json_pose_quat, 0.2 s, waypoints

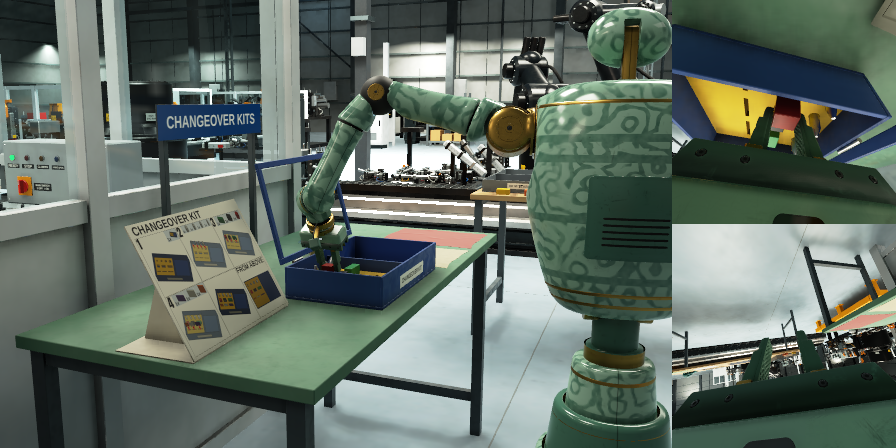R 458 -128 146, 74 20 -64, -25 97 2, 36. L 115 679 85, 41 -7 -91, 17 98 1, 29. Base. Camera -1558 236 504, 95 24 -17, 25 -97 -1
{"right": {"position": [0.458, -0.128, 0.146], "rotation": [0.419, -0.111, 0.899, 0.062], "gripper": 0.036}, "left": {"position": [0.115, 0.679, 0.085], "rotation": [0.211, 0.086, 0.973, -0.015], "gripper": 0.029}, "base": [0.000, 0.000, 0.000]}

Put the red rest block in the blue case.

{"right": {"position": [0.458, -0.129, 0.146], "rotation": [0.412, -0.112, 0.902, 0.059]}, "left": {"position": [0.115, 0.679, 0.084], "rotation": [0.211, 0.086, 0.974, -0.014], "gripper": 0.019}, "base": [0.000, -0.001, 0.000]}
